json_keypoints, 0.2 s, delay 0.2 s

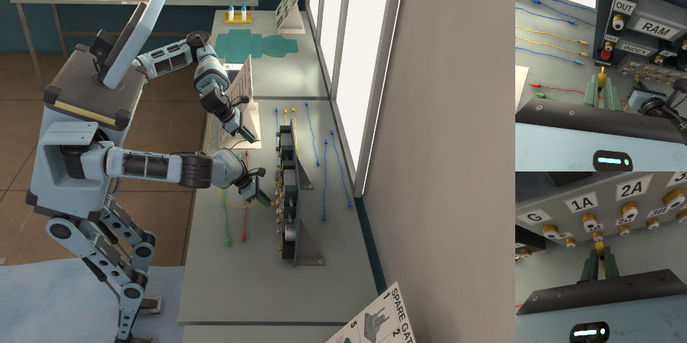R 603 -49 59, 65 -1 -76, -2 -100 0, 12. L 543 113 232, 64 0 -77, 0 -100 0, 12. Base. Camera 536 -1388 1218, 2 80 -61, 100 -1 1
{"right": {"points": [525.1, -47.9, 150.2, 603.0, -33.2, 58.7, 602.5, -65.3, 58.7]}, "left": {"points": [466.0, 113.3, 324.3, 543.2, 97.3, 232.4, 543.2, 129.4, 232.4]}, "base": [0.0, 0.0, 0.000]}

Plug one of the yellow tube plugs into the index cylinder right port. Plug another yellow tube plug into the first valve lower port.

{"right": {"points": [545.3, -52.3, 152.5, 626.1, -43.3, 63.7, 625.8, -63.3, 63.7]}, "left": {"points": [466.7, 113.4, 324.0, 543.8, 103.4, 232.0, 543.8, 123.4, 232.0]}, "base": [-0.3, 0.0, 0.000]}
